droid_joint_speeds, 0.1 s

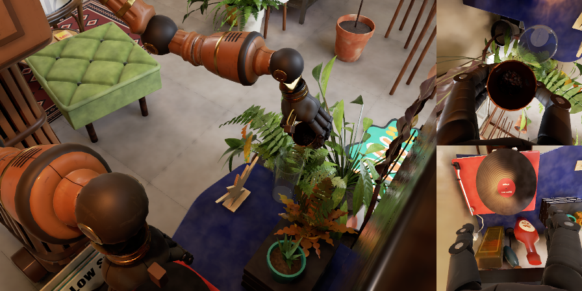R joints 51 -15 62 -10 -114 -83, 682 -99 378, 0 0 -100, 0 100 0, 126, tips 0 -75 145, 23 74 147, 0 74 147, -23 74 147. L joints 31 21 67 11 -78 2, 688 462 237, 34 17 -92, -92 -15 -37, 55, tips 0 39 145, 23 -23 147, 0 -34 146, -23 -32 146. Torso joints 638. Camera 899 -189 956, -40 51 -76, 79 62 0

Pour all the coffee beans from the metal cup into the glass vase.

[0.00, 0.01, 0.00, 0.01, 0.00, 0.00, 0.00, 0.000, 0.000, 0.000, 0.000, 0.000, 0.000, 0.000, 0.000, 0.000, 0.000, 0.000, 0.000, 0.05, -0.05, -0.16, -0.21, 0.08, -0.11, 0.68, 0.000, 0.000, 0.000, 0.000, 0.000, 0.000, 0.000, 0.000, 0.000, 0.000, 0.000, 0.000, 0.000]
